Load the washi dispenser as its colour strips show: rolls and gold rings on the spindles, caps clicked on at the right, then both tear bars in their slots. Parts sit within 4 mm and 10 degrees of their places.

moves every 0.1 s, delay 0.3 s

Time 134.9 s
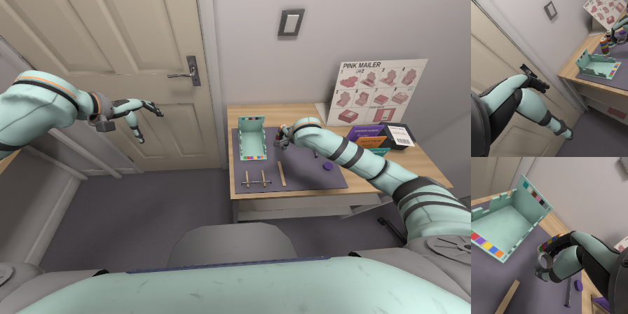C558 R553628349500600499504501600031t513518604i520561605m505561605e611588279 L441584329519598504469510405081t513510603i518411604m503410605e370558258

R539490525
R537496521501500500500
R530500515
R521502510
R509502506
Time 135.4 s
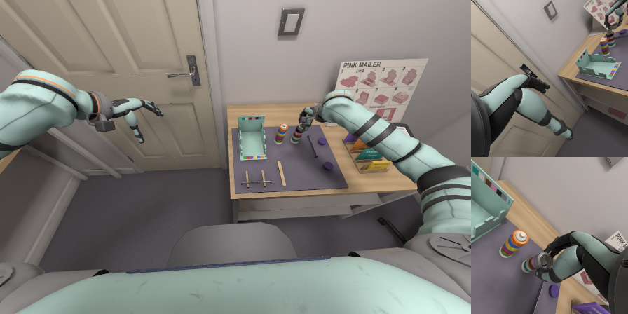C558 R574619364500600499504501600031t513518604i520561605m505561605e616578280 L441584329519598504469510405081t513510603i518411604m503410605e370558257

R498500503
R495499501
hold
hold
hold
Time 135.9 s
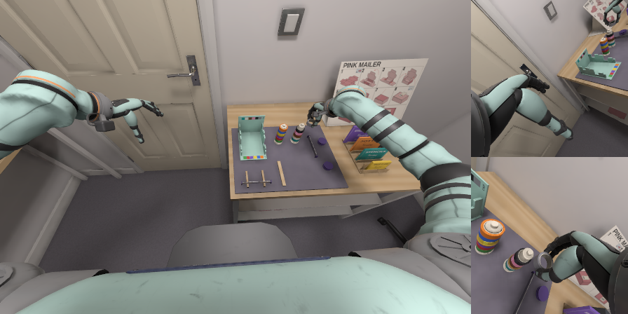C558 R583620370500600500504500600031t513518604i520561605m505561605e616577280 L441584329519598504469510405081t513510603i518411604m503410605e370558257

hold
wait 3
Rt499510498i500495499m500495499
hold
hold
R492499500
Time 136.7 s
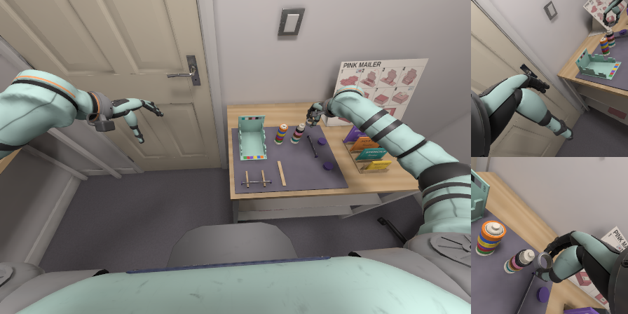C558 R583620370500600500504500600031t513518604i520561605m505561605e616577280 L441584329519598504469510405081t513510603i518411604m503410605e370558257

R484500502
R485502502
R489504501t502510498
R494505500
R498506499
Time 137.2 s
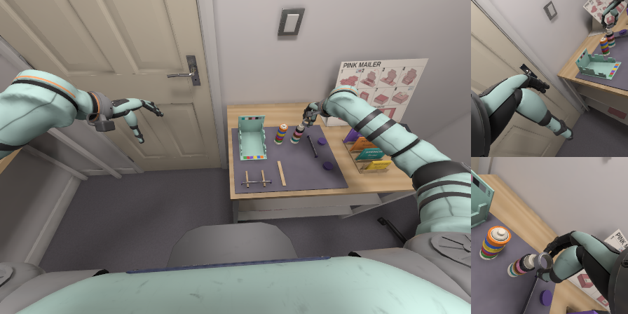C558 R578621371500600500504500600030t511518604i520561605m505561605e614578282 L441584329519598504469510405081t513510603i518411604m503410605e370558258

R500507499
R501507499
R501508499
R500510499
R501508499
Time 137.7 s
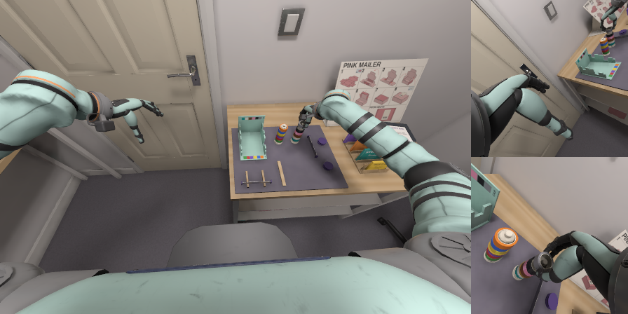C558 R576625371500600500504500600030t512518604i521560605m505560605e612580283 L441584329519598504469510405081t513510603i518411604m503410605e370558258

hold
hold
hold
R500498499t501508499i499497500m500496499
R500497499t500503500i500499500m500499500
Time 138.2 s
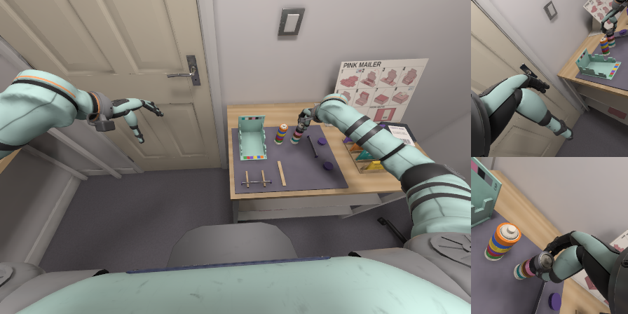C558 R576628371500600500504500600031t512517604i521560605m505561605e611582283 L441584329519598504469509405081t513510603i518411604m503410605e370558257

Rt500499500i500501500m500501500
R500496499t500499500m500501500
R500491499t500498500i500502500m500502500
R501488499t500498500i500502500m500502500
R504491498t500494500i500506500m500506500
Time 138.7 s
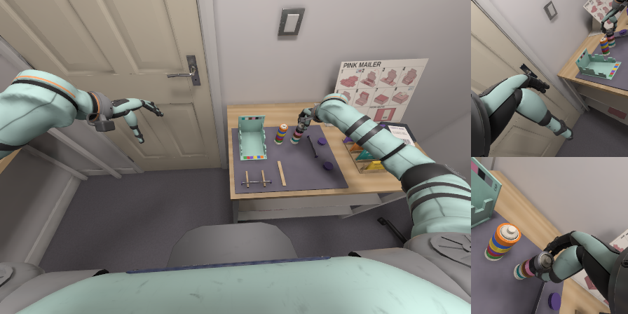C558 R576628371500600500504500600033t512516604i521562605m505562606e612582283 L441584329519598504469510405081t513510603i518411604m503410605e370558257

R510496498t500492500i500508500m500508500
R521505498i499507500
R531513497
R539517496
R543519495
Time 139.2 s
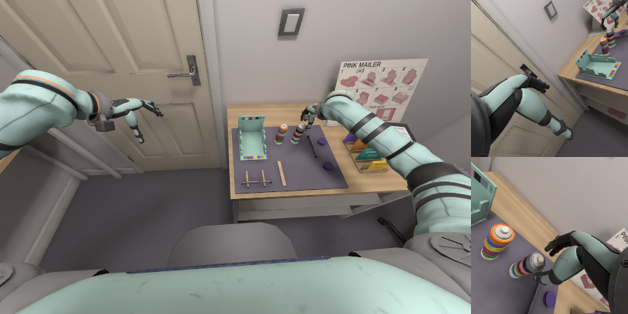C558 R580625371500600500504500600047t512509604i521569605m505569606e613580282 L441584329519598504469510405081t513510603i518411604m503410605e370558257

R543520496
R539520496
R530520496
R520519497
R511517498
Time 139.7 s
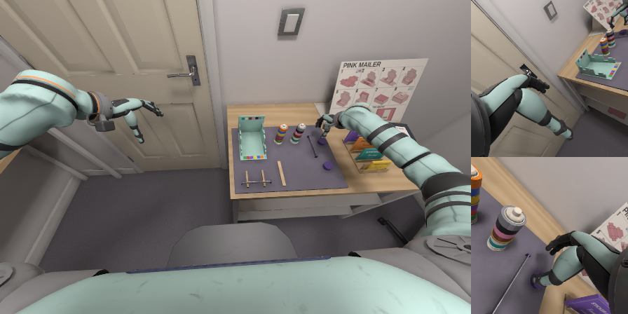C558 R601636369500600499504501600052t512507604i520571605m505571606e618580276 L441584329519598504469510405081t513510603i518411604m503410605e370558258

R503513499
R500506499
hold
hold
hold
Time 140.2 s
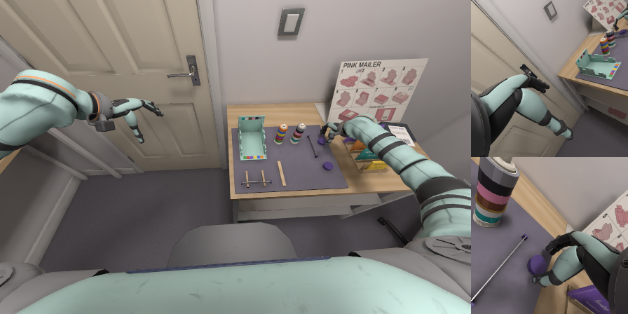C558 R609646368500600500504500600052t512507604i520571605m505571606e617583274 L441584329519598504469510405081t513510603i518411604m503410605e370558257

hold
R500505499
R500512500
R500512500
R500509500
R499504499
hold
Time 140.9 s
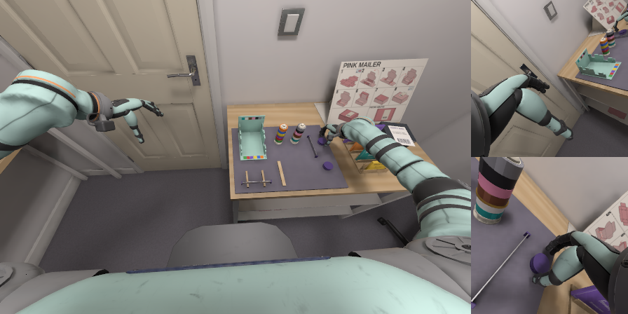C558 R609649368500600500504500600052t512507604i520571605m505571606e616585275 L441584329519598504469510405081t513510603i518411604m503410605e370558258

hold
hold
R500499499
Rt500506500i500495500m500495500
R500498499
R500497499501500500500i500495500m500495500
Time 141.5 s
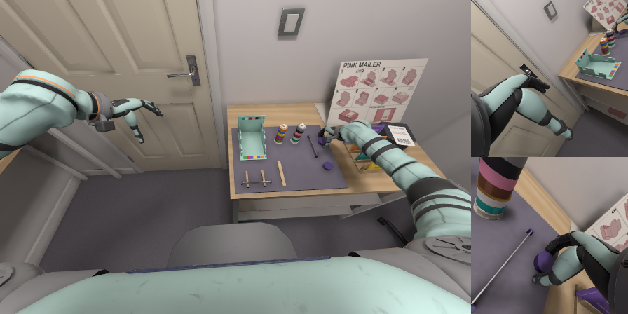C558 R609652369500600500504500600052t512507604i520571605m505571606e614586275 L441584329519598504469510405081t513510603i518411604m503410605e370558258

R500498499t500505500i500495500m500494500
R500499499i500495500m500494500
Rt500504500i500495500m500494500
Rt500499500i500495500m500499499
Rt500501500i501500500m500498499
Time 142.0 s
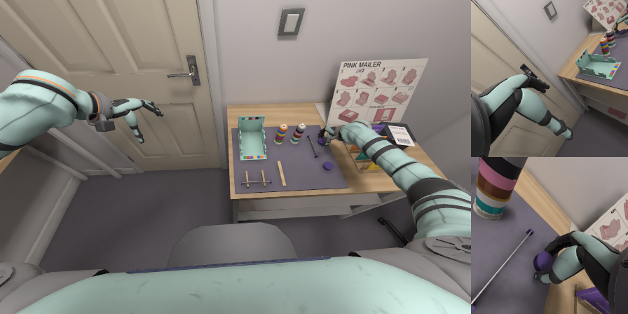C558 R609652369500600500504500600040t512513604i520565605m505565606e614586275 L441584329519598504469510405081t513510603i518411604m503410605e370558258

Rt501512498i500497499m500494498
R500498499t502523495i499492498m500490497
R499493499t503529492i498488497m500487496
R497486499t502526492i498488497
R491478499t502526492i498486497m499485495
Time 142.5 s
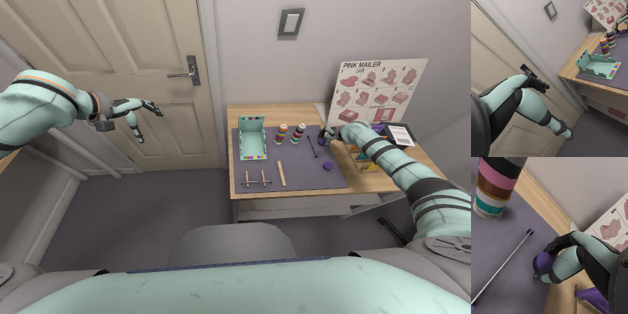C558 R609652369500600500504500600035t512514605i520562605m505562605e614586275 L441584329519598504469510405081t513510603i518411604m503410605e370558258

R483472499
R477467499
R472464500
R471462500
R471463499
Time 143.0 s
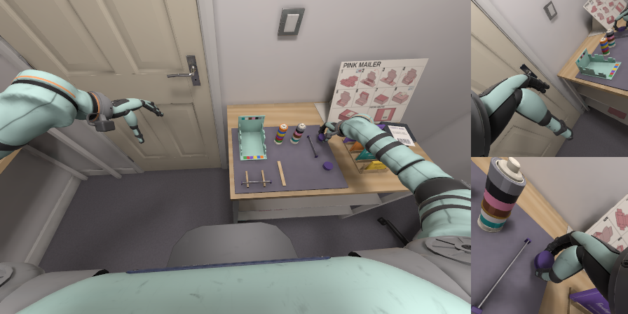C558 R605643369500600501504499600031t513517604i520560605m505561605e617583274 L441584329519598504469510405081t513510603i518411604m503410605e370558257

R472468500
R474476500
R479484500
R484492501
R490496501
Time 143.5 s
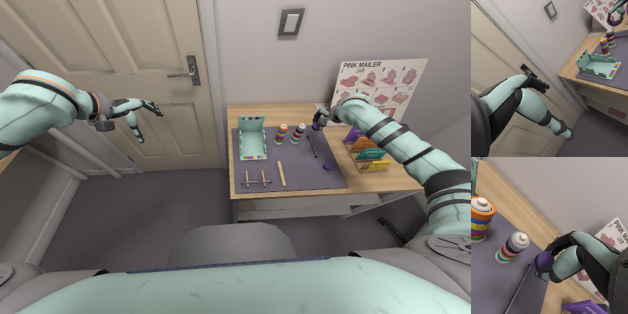C558 R590624369500600501504499600031t513517604i520560605m505560605e618578277 L441584329519598504469510405081t513510603i518411604m503410605e370558258

R496498500
hold
hold
hold
hold
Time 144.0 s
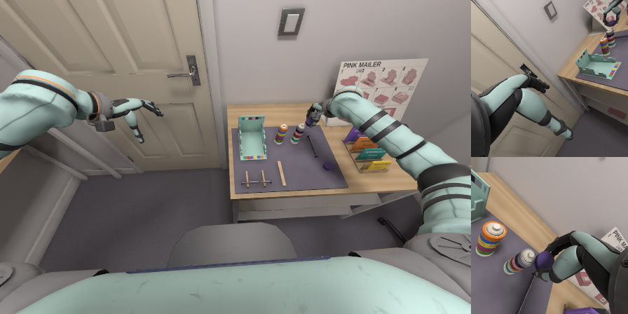C558 R582620370500600500504500600031t513517604i520560605m505560605e616578280 L441584329519598504469510405081t513510603i518411604m503410605e370558257

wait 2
R494500501498500499500
R487501502496500499500
R486501502496500499500t501527492i499488497m500486496
R487501502497500499500
R492503501498500500500
R497503499499500500500
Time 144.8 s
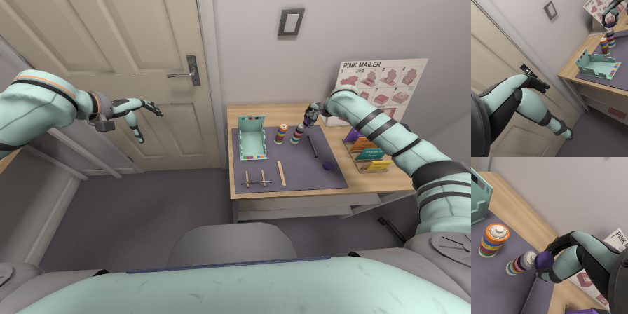C558 R580621371501600497504503600031t513517604i520560605m505560605e614578283 L441584329519598504469510405081t513510603i518411604m503410605e370558258

R500503498
R500503499
hold
hold
hold
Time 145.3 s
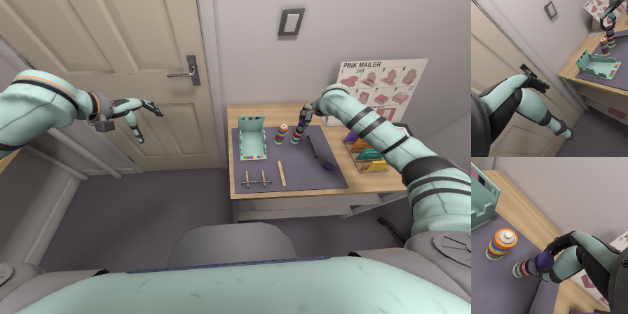C558 R576623371502600494504506600031t511517604i520560605m505561606e611579285 L441584329519598504469510405081t513510603i518411604m503410605e370558257

R500503499t504533488i498484496m499483494
R501508498t504534487i498483495m499482493
R501510498t504535486i498482495m500481493
R501513499
R501514499
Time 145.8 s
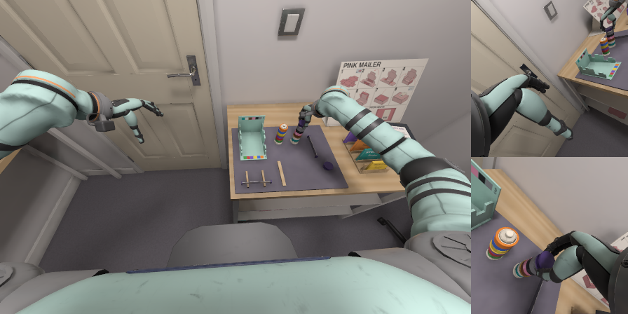C558 R576625371502600494504506600028t512518604i520558605m505559605e611580286 L441584329519598504469510405081t513510603i518411604m503410605e370558257

R501514498
R501511498
R501508498
R501503498
R501498498t505536485
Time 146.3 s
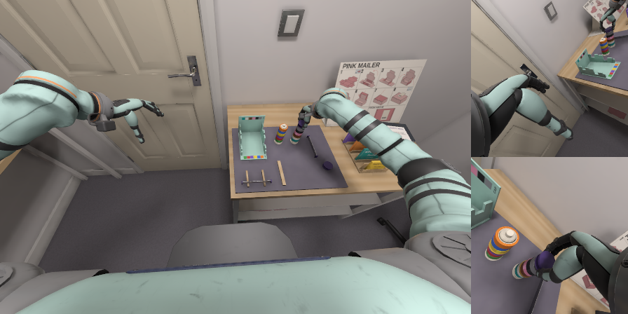C557 R576625373502600496504504600028t512517604i520557605m506559604e610581287 L441584330519598504469510405081t513510603i518411604m503410605e371558259

R500497498
hold
Rt505535486i497482494m498480492
hold
Rt504530489i497485495m499483493
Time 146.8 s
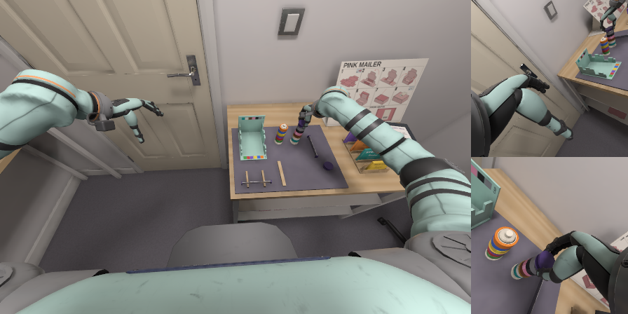C558 R576625371502600494504505600028t512518604i521558605m506560605e611580285 L441584329519598504469509405081t513510603i518411604m503410605e370558257

Rt501513497i499493498m500493498
Rt499500500i501500500m501500500
Rt500499500i501501500m501502500
Rt500499500i500502500
Rt500499500i500502500m500503500
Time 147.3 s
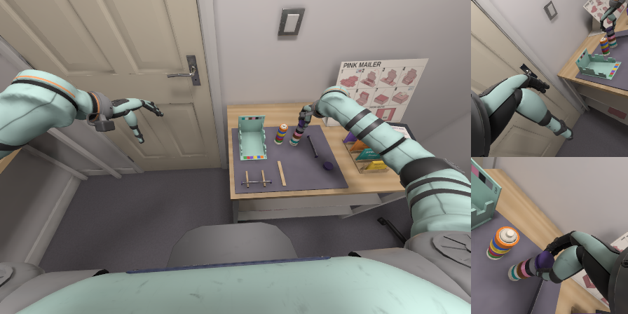C558 R576625371502600494504506600029t512517604i520558605m505559605e611580285 L441584329519598504469510405081t513510603i518411604m503410605e370558257

Rt500497500i500504500m500504500
Rt501491500i499510500m500511500
Rt501491500i499510500
Rt501494500m499506500
Rt500498500
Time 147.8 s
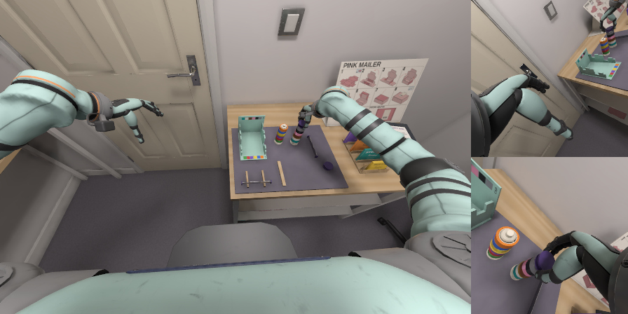C558 R576625371502600494504506600037t512514604i521563605m506564605e611580285 L441584329519598504469510405081t513510603i518411604m503410605e370558257

hold
hold
R501494499t500501500
R501489499
R503486498
R506484496
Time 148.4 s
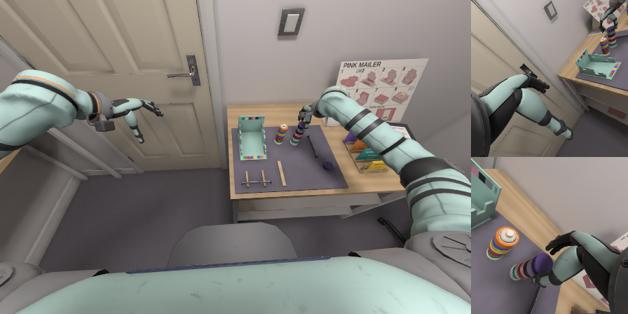C558 R576625371502600494504506600053t512506604i520571605m505572605e611580285 L441584329519598504469510405081t513510603i518411604m503410605e370558257

R512486491
R518490484501500501500
R525494474502500501500
R530499466502500500500
R530508463
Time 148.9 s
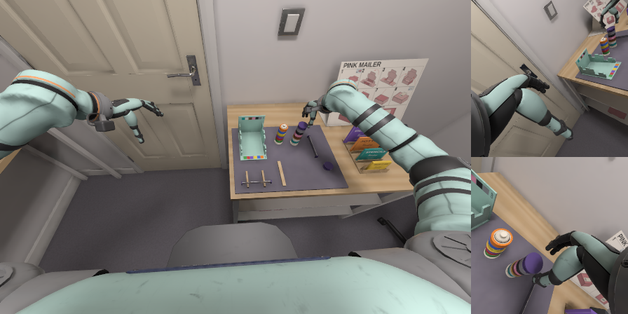C558 R579618369502600494504506600052t513507604i520572605m505572605e614576284 L441584329519598504469510405081t513510603i518411604m503410605e370558257

R527517463501500500500
R523524465502500501500e517493464
R520530467
R519533469501500500500
R517533472
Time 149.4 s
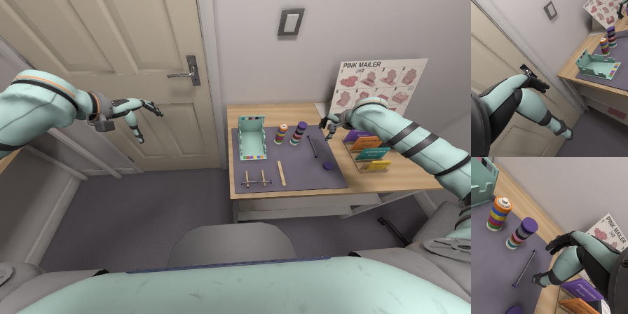C558 R594621352501600498504502600052t513507604i520572605m505572605e627571265 L441583329519598504469510405081t513510603i518411604m503410605e370558258

R515529477
R511524482
R506518489
R502514495
R500507499
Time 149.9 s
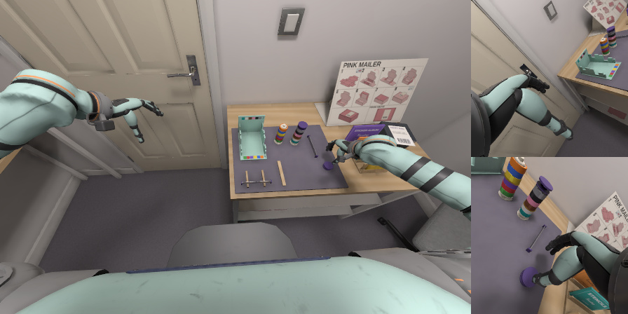C558 R603639337500600500504500600052t513507604i520572605m505572605e631572249 L441583329519598504469510405081t513510603i518411604m503410605e370558258

R500501499501500500500
R500499499
hold
hold
hold
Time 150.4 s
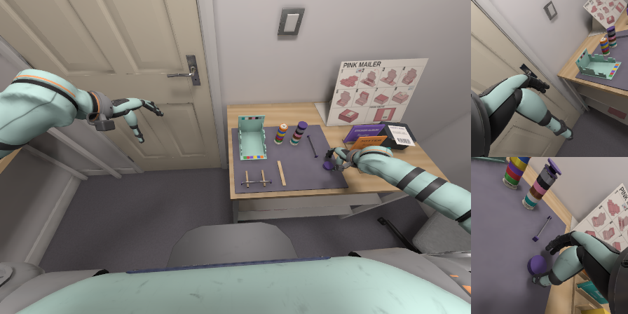C558 R605646334500600500504500600052t513507604i520572605m505572605e631575246 L441583329519598504469509405081t513510603i518411604m503410605e370558258

R500506500
R500512500
R500512499
R499509499
R499504499
hold
